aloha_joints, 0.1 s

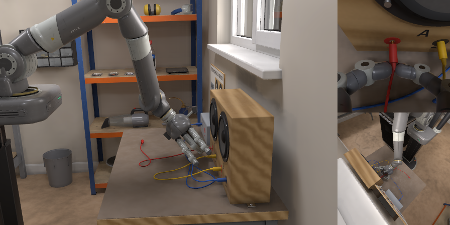R joints 3 56 20 114 53 -48 64, 692 82 44, 67 -13 -73, -10 -99 9, 4, tips 0 -15 159, 30 125 157, 0 12 161, -30 124 157. Torso joints 834. Camera 500 -1142 537, 5 96 -26, 100 -6 -3
[0.057, 0.976, 0.354, 1.983, 0.930, -0.837, 1.120, 0.02, 0.000, -0.015, 0.159, 0.030, 0.125, 0.157, 0.000, 0.012, 0.161, -0.030, 0.124, 0.157, 0.834]

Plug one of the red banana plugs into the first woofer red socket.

[0.058, 0.976, 0.354, 1.983, 0.929, -0.837, 1.120, 0.00, 0.000, -0.004, 0.152, 0.030, 0.119, 0.162, 0.000, -0.006, 0.150, -0.030, 0.118, 0.163, 0.834]
